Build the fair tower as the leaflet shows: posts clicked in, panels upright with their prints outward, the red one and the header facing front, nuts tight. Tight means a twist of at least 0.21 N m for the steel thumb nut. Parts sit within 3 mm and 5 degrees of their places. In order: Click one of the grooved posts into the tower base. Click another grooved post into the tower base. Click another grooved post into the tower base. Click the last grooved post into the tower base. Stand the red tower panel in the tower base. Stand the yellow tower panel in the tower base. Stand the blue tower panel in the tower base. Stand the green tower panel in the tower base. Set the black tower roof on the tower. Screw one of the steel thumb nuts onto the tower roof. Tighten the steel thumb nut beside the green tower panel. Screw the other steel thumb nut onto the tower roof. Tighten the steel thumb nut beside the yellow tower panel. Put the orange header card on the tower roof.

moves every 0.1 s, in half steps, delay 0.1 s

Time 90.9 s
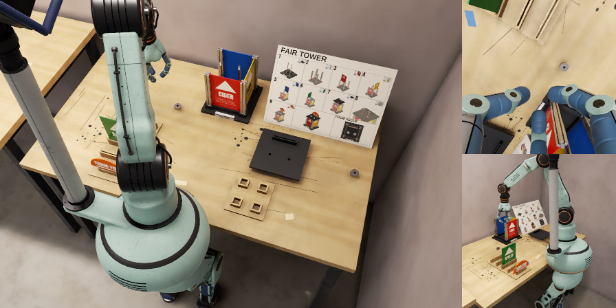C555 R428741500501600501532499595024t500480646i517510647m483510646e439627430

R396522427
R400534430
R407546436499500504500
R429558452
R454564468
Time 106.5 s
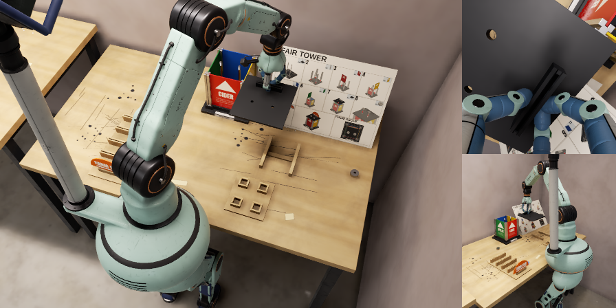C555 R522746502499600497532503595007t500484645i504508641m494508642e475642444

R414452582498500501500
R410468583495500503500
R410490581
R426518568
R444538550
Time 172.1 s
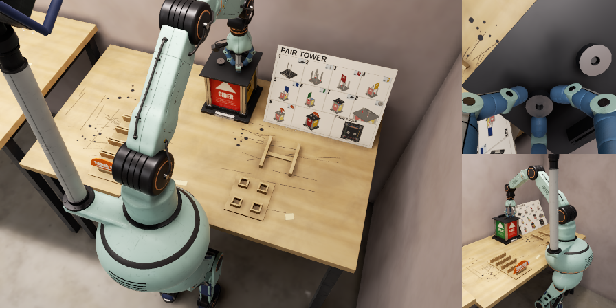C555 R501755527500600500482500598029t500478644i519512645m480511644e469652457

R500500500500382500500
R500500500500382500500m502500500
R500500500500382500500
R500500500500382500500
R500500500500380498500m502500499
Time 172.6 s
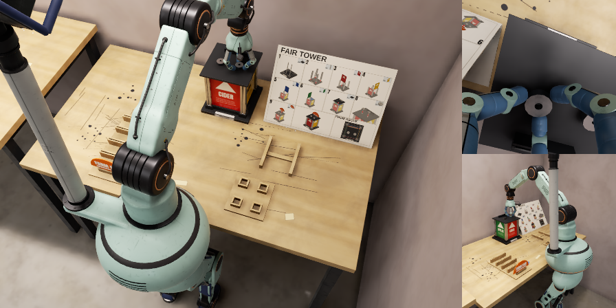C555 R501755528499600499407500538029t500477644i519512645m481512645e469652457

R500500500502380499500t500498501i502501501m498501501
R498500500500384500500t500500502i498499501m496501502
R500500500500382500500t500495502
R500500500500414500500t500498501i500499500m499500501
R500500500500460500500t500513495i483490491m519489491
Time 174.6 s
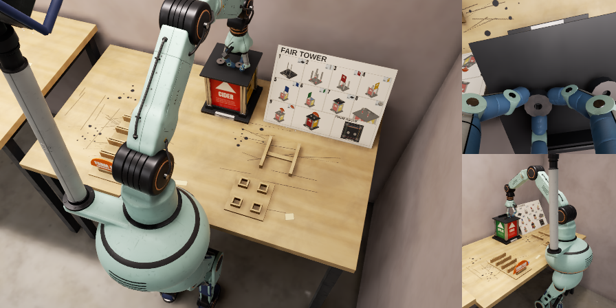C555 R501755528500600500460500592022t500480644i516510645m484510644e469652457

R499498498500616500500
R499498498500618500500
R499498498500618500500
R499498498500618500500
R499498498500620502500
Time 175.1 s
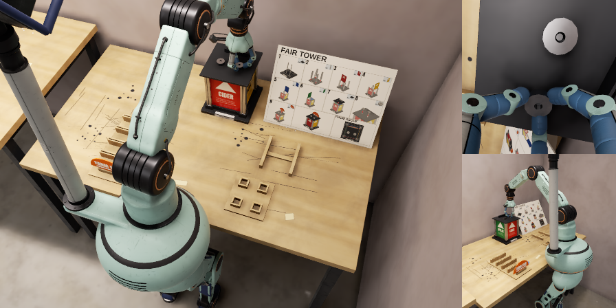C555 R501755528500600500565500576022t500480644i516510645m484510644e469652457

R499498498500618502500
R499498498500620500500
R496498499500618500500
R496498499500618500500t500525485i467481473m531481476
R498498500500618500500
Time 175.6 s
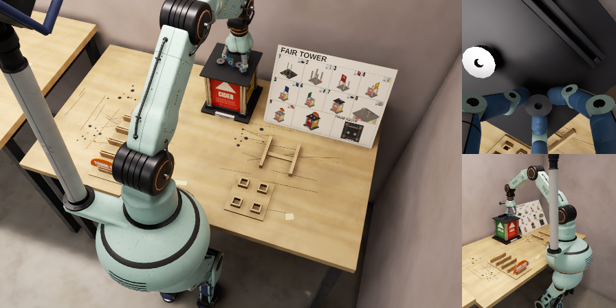C555 R501755528500600500593500464022t500480644i516510645m484510644e469652457

R498498500500618500500
R498498500500618500500t500524487i468481475m530482478
R498498500500620500500t500512494i483490490m516491491
R498498500500618500500t500499500i500500501m501500500
R498498500500588500500t500498500i502501500m498501500
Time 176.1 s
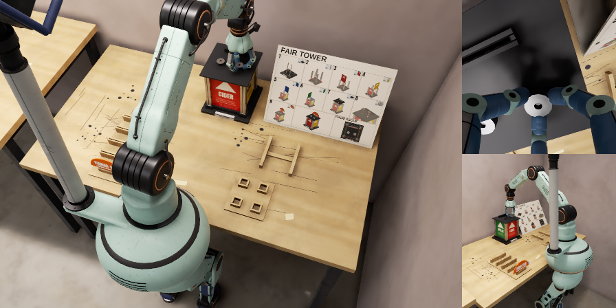C555 R501755527500600500508500400023t500479645i516510645m484510645e469652457

R498498501500540500500t500497500i503502500m497502500
hold
R500500500
Rt500501500
R500500500500468500500t500501500
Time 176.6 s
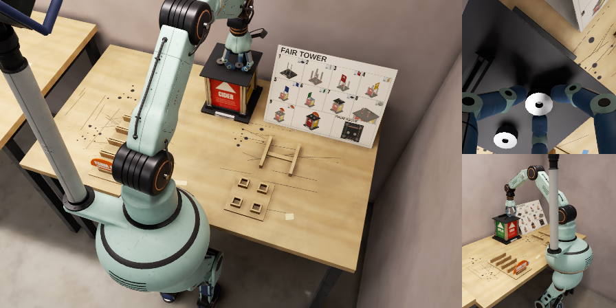C555 R500755528500600500480500402031t500476645i520512646m481512645e469652457

R500500500500420500500t500499500i502501500m498501500
R500500500500392500500t500497501i503502500m496501501
R500500500500382500500t500496502i504502501m496502502
R500500500500382500500
R500500500500382500500t500498501m498501501
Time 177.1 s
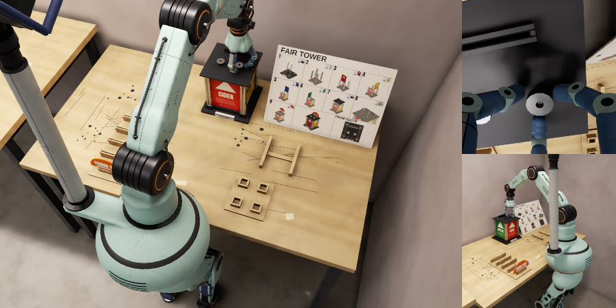C555 R500755528500600499568500426038t500473646i523514646m477514646e469652457

R502500499500382500500t500499500
R502500499500382500500t500499500i501500500
R500500500500380500500
R500500500500384500500
R500500500500382500500
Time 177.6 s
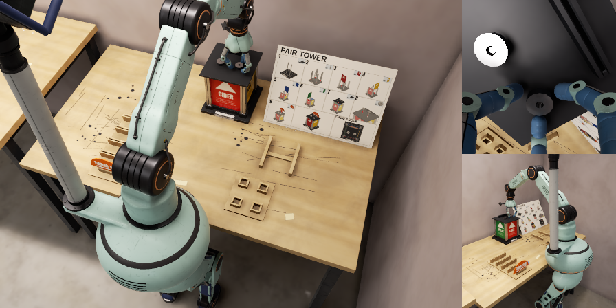C555 R501755527500600500596500530040t500472647i524514646m476514647e469652457

R500502500500382500500
R500502500500380500500
R500500500500382500500
R500498500500382500500
R500500500500382500500
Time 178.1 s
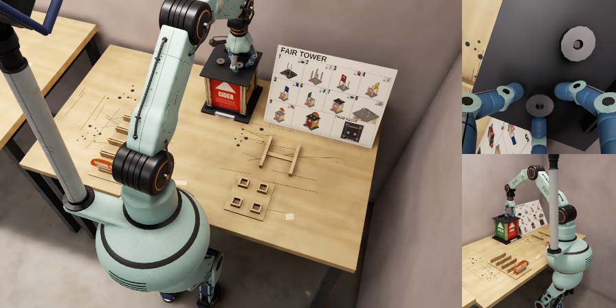C555 R501755527500600500515500599040t500472647i525514646m476514647e469652457

R500500500500382500500
R500500500500382500500
R500500500500382498500
R500500500500384498500
R500500500500380500500
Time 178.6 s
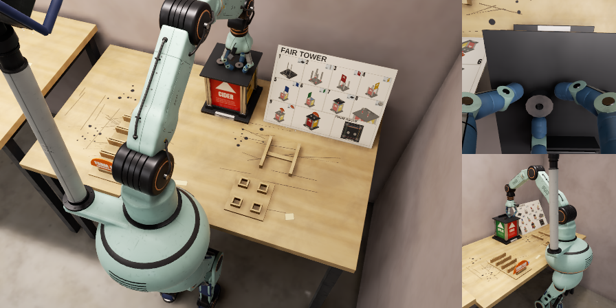C555 R501755527500600500418500557040t500472647i525514646m476514647e469652457

R500500500500382500500
R500500500500382498500
R500500500500382498500t500501500i499500500m501499500
R500500500500380500500t500505500i496498500m504497500
R500500500500382500500
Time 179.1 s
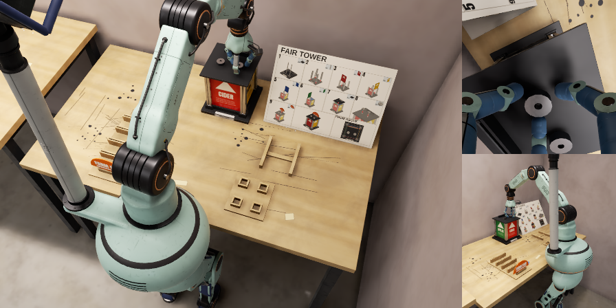C555 R501755527499600500413499450038t500473647i524514647m477513647e469652457

R500500500500414500500t500505500i496498500m504498500
R500500500500462500500t500504500i496498500m504498500
Rt500504499i495497498m505497498
Rt500513494i484491492m516491491
Rt500513493i484491491m517490490
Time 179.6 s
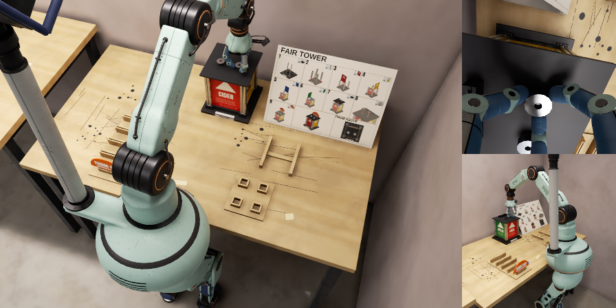C555 R501755527499600500439499421025t500479646i517510645m482510646e469652457

R500500500500530500500t500510496i489494495m513493494
R500498500500578500500t500512495i486492493m516491492
R500498500500610500500t500514494i484491491m518489490
R500498500500618500500t500516493i482490490m519488489
R500498500500618500500t500517492i480489488m521486487
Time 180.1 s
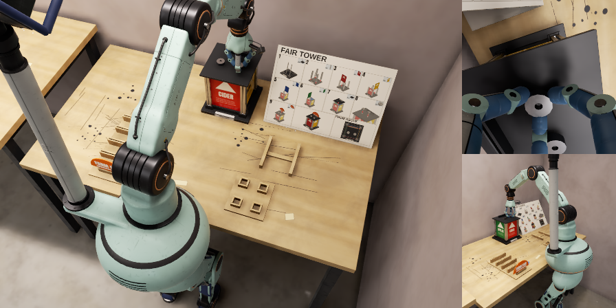C555 R501755528500600500402500481024t500480646i517510645m483511645e469652457

R500498500500618500500t500518491i478488487m522485486
R500498500500618500500i478488486
R500498498500618502500t500517491i479488487m521486486
R500498498500618502500m521486487
R500498500500620500500t500516492i480489488m520486487
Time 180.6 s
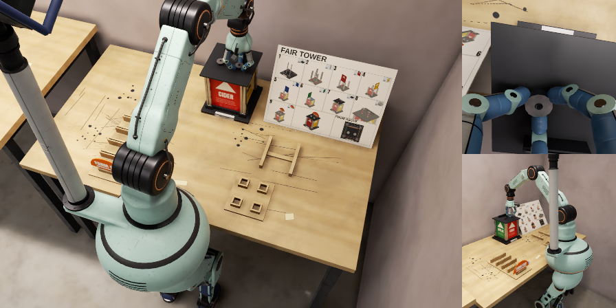C555 R501755528500600500441500580023t500481645i517510645m483510645e469652457

R500498500500618500500
R500498498500618502500
R500498498500620502500
R500498498500620500500
R500498498500620500500
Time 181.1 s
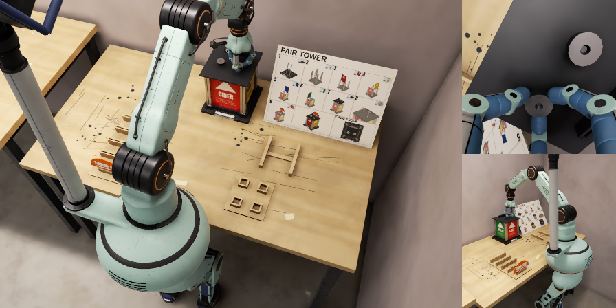C555 R501755528500600500536500593023t500480646i517510645m483510645e469652457

R500498498500620500500
R500498498500618500500
R500498498500616500500
R500498498500620500500
R500498498500620500500
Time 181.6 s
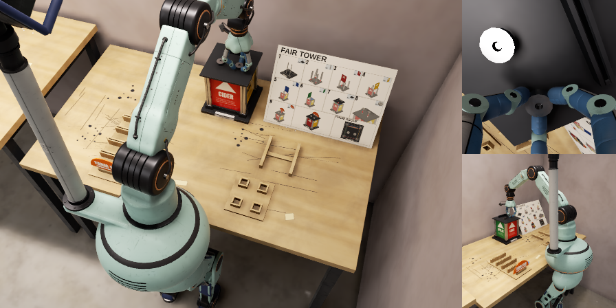C555 R501755528500600500600500508023t500480646i517510645m483510645e469652457

R499498498500618500500
R499498498502620500500
R500498498502618500500
R500498498500618502500m520486488
R498498500500620502500t500508496i490495495m510493495
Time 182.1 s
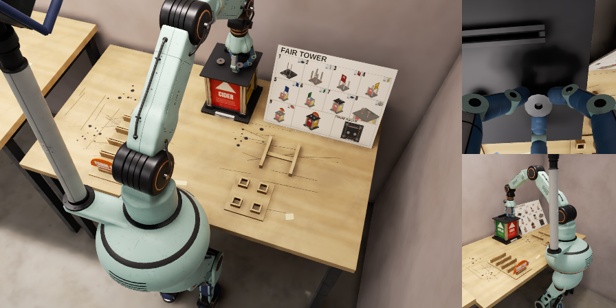C555 R501755528499600500541500409023t500480646i517510645m483510645e469652457

R498498500500618500500t500500499i500501500m500501500
R498498500500588500500t500498500i502501500m498501500
R500498500500538500500t500496500i503502500m496502500
Rt500495500i505503500m494503500
R500500500t500494501i505504501
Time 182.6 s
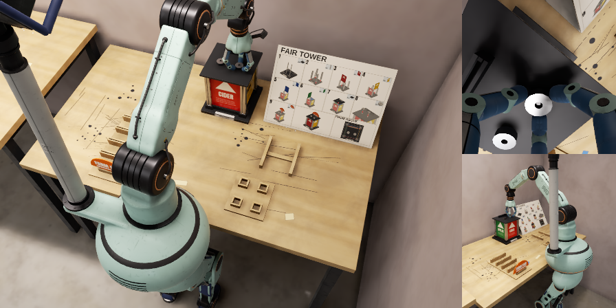C555 R501755528500600500480500402030t500476646i520511645m480512646e469652457

Rt500496501i504503501m496502501
R500502500500470500500
R500500500500424500500
R500500500500396500500
R500500500500386498500
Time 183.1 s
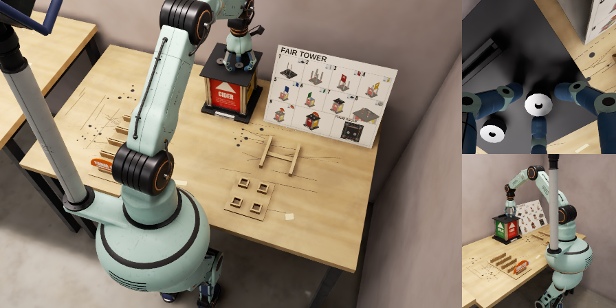C555 R501755528499600500517500401040t500472647i524514646m476514647e469652457

R500500500500386498500
R500500500500388500500
R500500500500386500500
R500500500500386500500
R500500500500386500500
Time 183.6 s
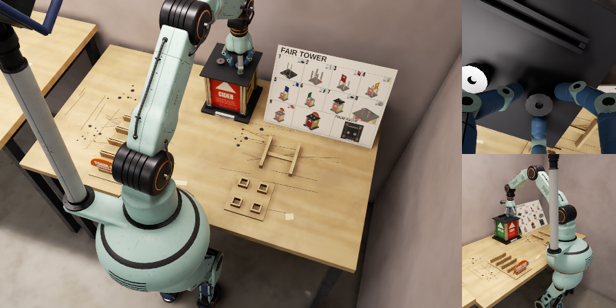C555 R501755528500600500595500469040t500472647i524514646m476514647e469652457

R500500500500388500500
R500500500500386500500
R500500500500388500500
R500500500500386500500
R500500500500384500500
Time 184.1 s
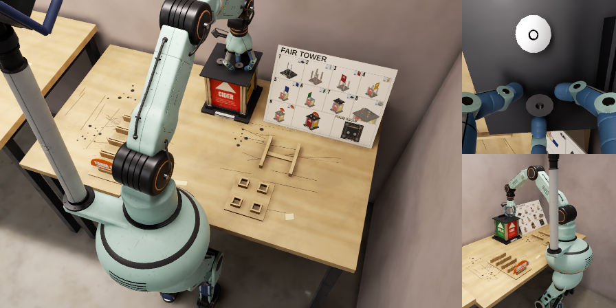C555 R501755528499600500565500576040t500472647i524514646m476514647e469652457

R500500500500386500500
R500500500500386498500
R500500500500388498500
R500500500500386500500
R500500500500386500500
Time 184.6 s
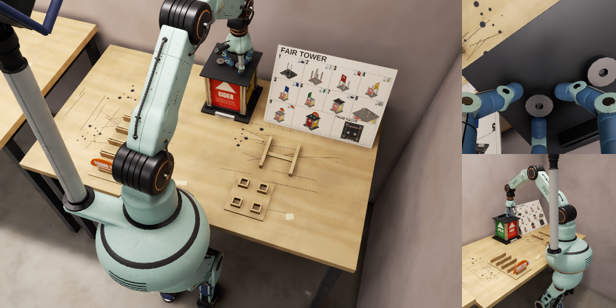C555 R501755528500600500464500593040t500472647i524514646m476514647e469652457

R500500500500386500500t500502500m501499500
R500500500500386500500t500505500i492495500m504497500
R500500500500388500500t500505500
R500500500500418498500t500505500i496498500m505498500
R500500500500464498500t500505500i497498500m505498500
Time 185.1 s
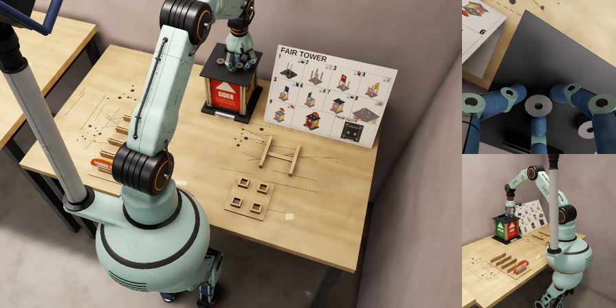C555 R501755528500600500402500521030t500477647i518511647m479512647e469652457

R500500500500490500500t500505500i501500500m505498500
Rt500508496i489493495m511494495
Rt500516492i479488488m520489488
Rt500516491i478487487m520488487
R498500500500532500500t500514493i481489489m518489489
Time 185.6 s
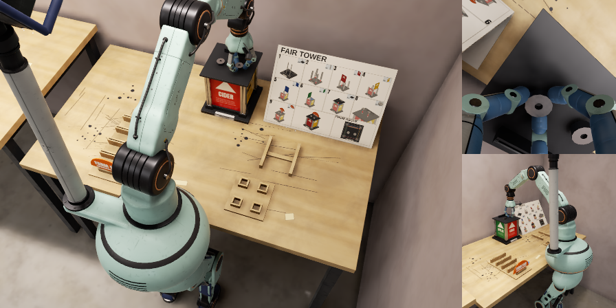C555 R501755528500600500401500517024t500480646i517510646m483510646e469652457

R500498500500580500500
R500498500500610500500t500515493i480490489m518489489
R500500500500616500500t500518491i476487486m522487486
R500498500500616500500t500521489i474486483m525485483
R500498500500618500500t500523487i471484480m528483480
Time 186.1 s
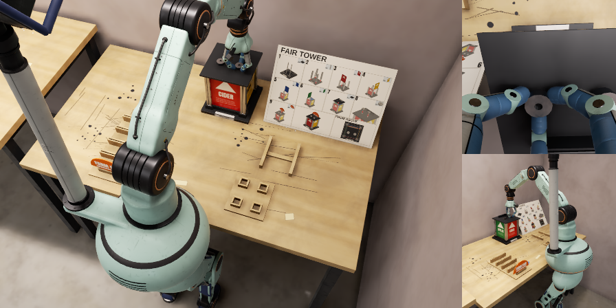C555 R501755528500600500456500590023t500480646i516509646m483510646e469652457

R500498498500616500500i472484480
R500498498500616502500
R500498498500602502500t500522488
R500498498500578500500
R500498498500562500500i471483479m528483479
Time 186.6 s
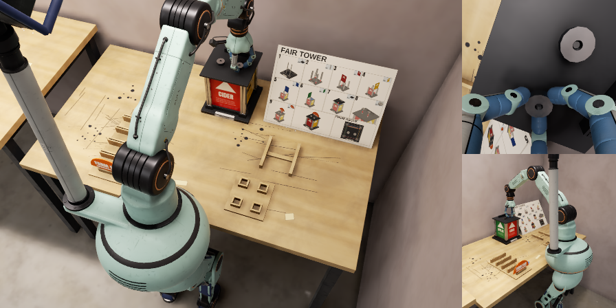C555 R501755528500600500543501590023t500481645i516510646m483510646e469652457

R500498498500556500500
R500498498500556500500
R499498498500556500500
R499498498500556500500t500523487i470483478m528483479
R500498498500556500500
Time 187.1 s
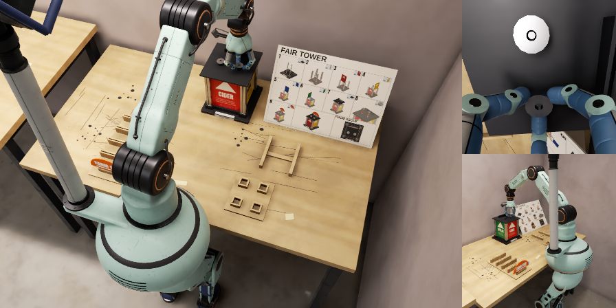C555 R501755528500600500586500550023t500481645i517509646m483510646e469652457

R500498498500556500500m528482479
R499498498500554500500
R499498498500554500500
R499498498500556502500
R499498498500556502500
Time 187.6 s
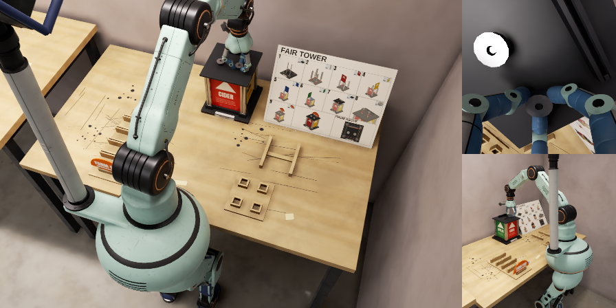C555 R501755528500600500600500500023t500481645i517508646m484511645e469652457

R499498498500556500500i468485477m527481479
R499498498500556500500
R499498498500556500500i466489477m525476479
R499498498498556500500i464491477m523474479
R499496498498558500500t500524487i463493477m522472479
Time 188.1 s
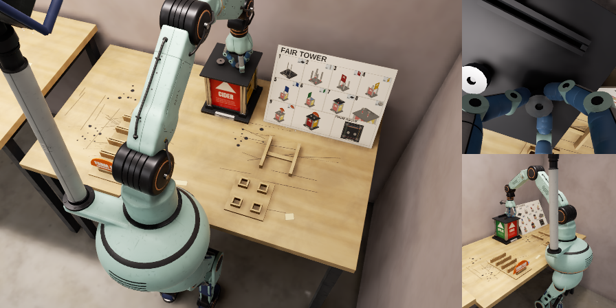C555 R501756528500600500587500450023t500481645i519504645m487515645e469652457

R499498498500548500500
R499498498500532500500i462494476m522471478
R500498498500522500500
R500498498500520500500i461496476m521470478
R500500500500496500500
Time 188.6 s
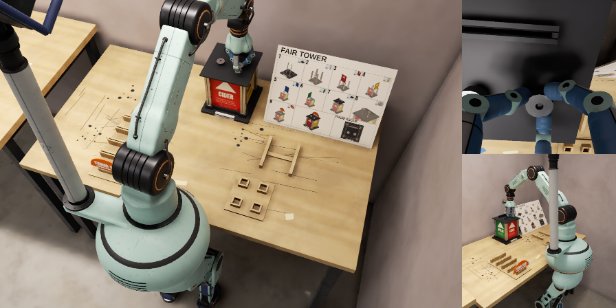C555 R501755528500600500568500426023t500481645i519504645m487514645e469652457

Rt501523487i461497477m520469478
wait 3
Rt501515493i475494487m517481488
Rt500503499i495499499m503497499
Rt500498500i501501500m499501500
Rt500496500i503502500m497502500
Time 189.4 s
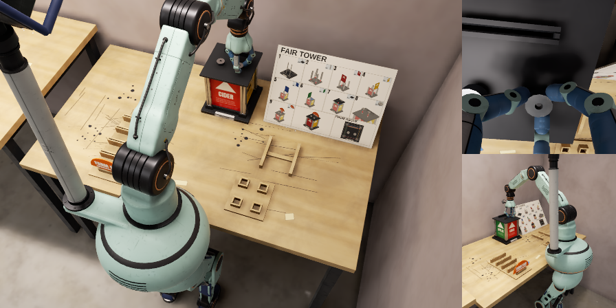C555 R501755528500600500572500431025t500480646i519506646m485514646e469652458

R500500500500500500500m496501500
hold
R500500500i501501500
Rt500499500i502503500m498500500
R500494500t500497500i503504500m496500500
R500476500t500497501i502504501m496499501
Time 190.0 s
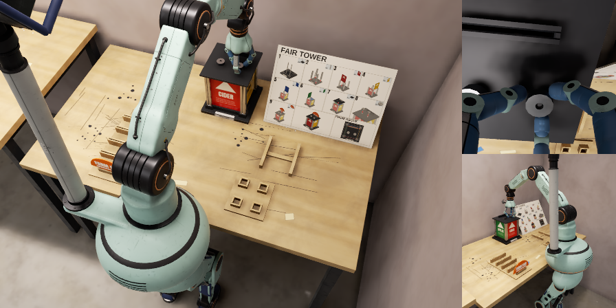C555 R501755528500600500572500431032t500476646i522509646m481515646e469652458

R495456497500498500500t500497501i501503501m496499501
R480438489500494500500
R457436475500486500500t500504500i495498500m503497500
R428446458500476500500t500505500m504497500
R405464442500468500500t500505500i495498500m504497500
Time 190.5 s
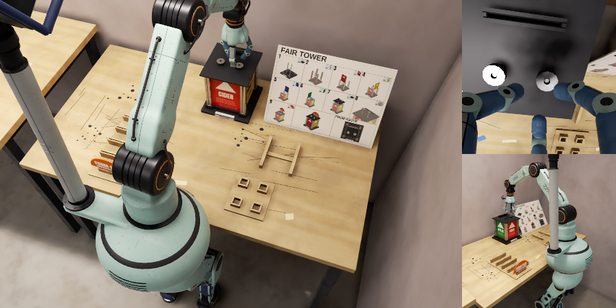C555 R496743525500600500576500435037t500473647i523513647m477514647e465645452

R396480435498462500500t500502500i499500500m502499500
R393494432498456501500t500506498i491495497m508495497
R393504432498452501500t500502500i498499500m502499500
R393510432498448501500t500506497i491495496m508495496
R395516433500446502500t500499501i502501501m498501501
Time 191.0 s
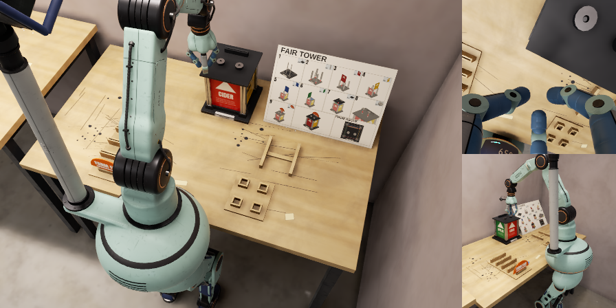C555 R468739508501600500594499467020t500481646i515509645m484509645e451630435

R395520431500442502500
R397524431498442501500
R399526432498440501500
R401528434500440502500
R399530432500440502500
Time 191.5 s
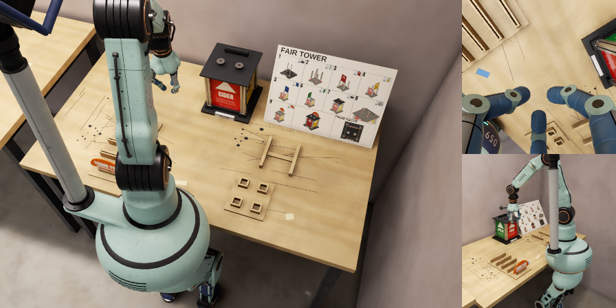C555 R438745487501600500597499526023t500480646i517509646m483510646e441623422

R401534432498442501500
R401538432498442501500
R401540432500444502500
R402544431500446502500
R402548429500450502500
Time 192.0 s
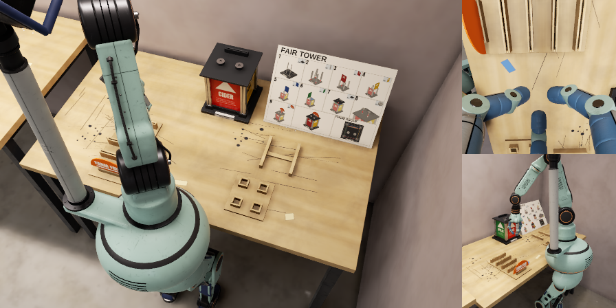C555 R411754469501600501570499572023t500480646i517510646m483510646e433623421

R404556431497454503500
R408564432497460503500
R420570439499466504500
R441574455497474505500
R462572470494484507500
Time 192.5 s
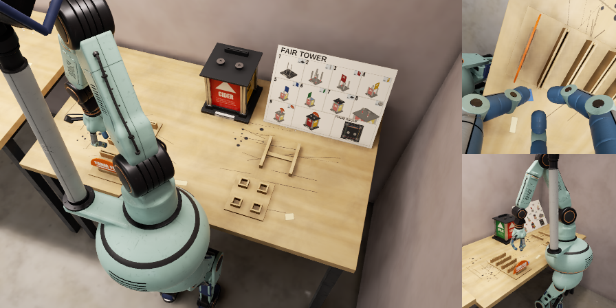C555 R390769453501600500540499591023t500480646i517510646m483510646e419628427

R482556487494492509500
R495536497
R500518500499500504500
hold
hold
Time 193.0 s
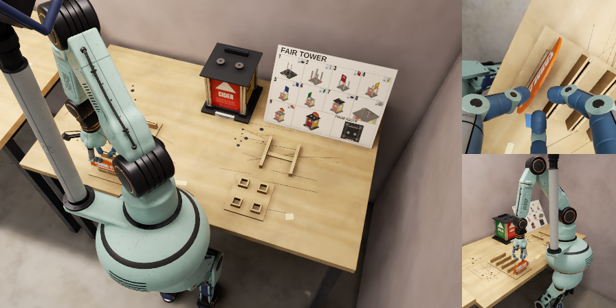C555 R385781448496600497533504594023t500480646i517510646m483510646e409636436

R502512500498500501500
R504524499497500503500
R504538499497500503500
R501544496
R499536498500500502500
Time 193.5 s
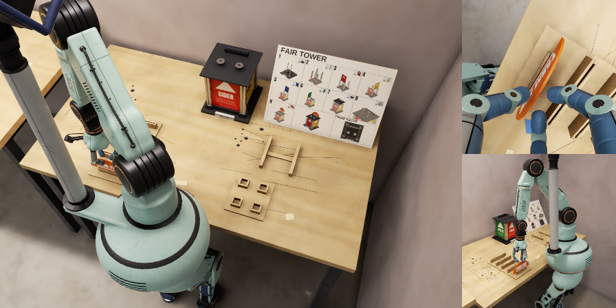C555 R385788448494600495533507594023t500480646i517510646m483510646e405641443

R498522500t500505500i496498500m504498500
R500520498
R500522498t500505500i496498500
R500516498t500505500i496498500m504498500
R500506500t500505500i496498500m504498500
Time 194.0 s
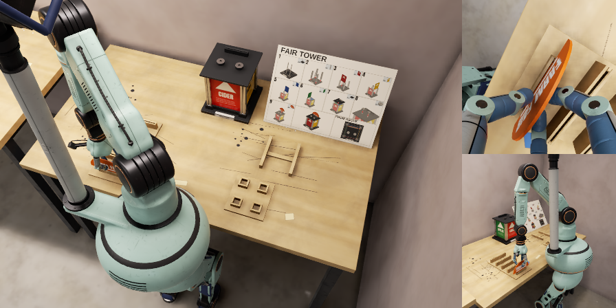C555 R385794447494600494533507594015t500485646i513508647m486508646e402646447

Rt500505500i496497500
Rt500505500i496497500m504498500
Rt500499500i500499500m504498500
Rt500499500m504497500
Rt500499499i500500499m505497499
